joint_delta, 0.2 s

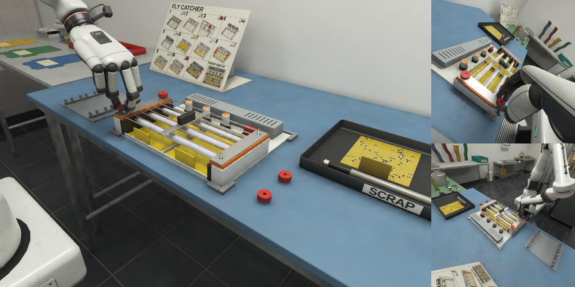R joints -39 10 112 -61 98 104, 460 165 83, 0 0 -100, 11 -99 0, 18, tips 20 45 176, 33 84 177, 9 85 177, -15 61 79, -31 60 72. Torso joints 416. Base. Camera 77 -471 380, 66 55 -50, 65 -76 1

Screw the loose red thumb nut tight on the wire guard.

R540574404532641580484t502515496i499496499m500496499r500500499l501500501 B500500500
